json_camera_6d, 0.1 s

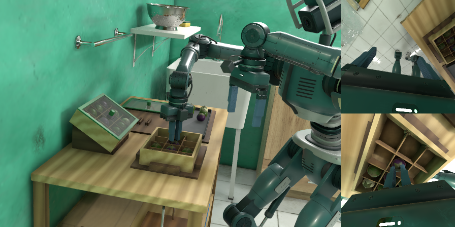R 14 85 1379, -8 95 30, 83 -10 55, 14. L 193 3 1018, -9 95 30, -38 -31 87, 110. Base. Camera 1318, 9 -95 -30
{"right": {"position": [0.014, 0.085, 1.379], "rotation": [-0.549, -0.297, 0.782, 0.832, -0.099, 0.546], "gripper": 0.014}, "left": {"position": [0.193, 0.003, 1.018], "rotation": [-0.919, 0.034, -0.393, -0.384, -0.310, 0.870], "gripper": 0.110}, "base": [0.000, 0.000, 0.000]}

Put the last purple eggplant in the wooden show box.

{"right": {"position": [0.020, 0.062, 1.388], "rotation": [-0.549, -0.297, 0.782, 0.832, -0.099, 0.547], "gripper": 0.014}, "left": {"position": [0.193, 0.003, 1.018], "rotation": [-0.919, 0.034, -0.393, -0.384, -0.310, 0.870], "gripper": 0.110}, "base": [0.000, 0.000, 0.000]}
